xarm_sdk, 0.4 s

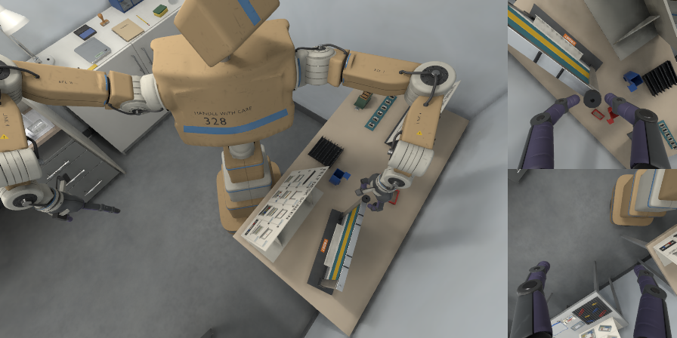R 317 -488 447, 0 0 -100, 0 100 0, 126, tips 0 -74 146, 0 74 147. L 384 412 318, 0 0 -100, -99 -13 0, 38, tips 0 27 146, 0 -27 147. Base. Camera 575 18 1149, -41 2 -91, 16 99 -5
right.set_servo_cartesian([316.7, -488.3, 447.1, 179.9, -0.1, 180.0])
right.set_gripper_position(850)
right.move_thumb(0.0, -74.4, 146.1)
right.move_index(0.0, 73.6, 146.7)
left.set_servo_cartesian([383.8, 412.5, 317.9, 179.8, 0.2, -82.6])
left.set_gripper_position(253)
left.move_thumb(0.0, 27.1, 146.4)
left.move_index(0.0, -27.1, 146.5)
base.move(0.0, 0.0, 0.0)

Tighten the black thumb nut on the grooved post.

right.set_servo_cartesian([316.7, -488.3, 447.2, 179.9, -0.1, 180.0])
left.set_servo_cartesian([383.8, 412.5, 317.9, 179.8, 0.2, -82.7])
left.set_gripper_position(61)
left.move_thumb(0.0, 17.0, 146.4)
left.move_index(0.0, -19.0, 146.1)
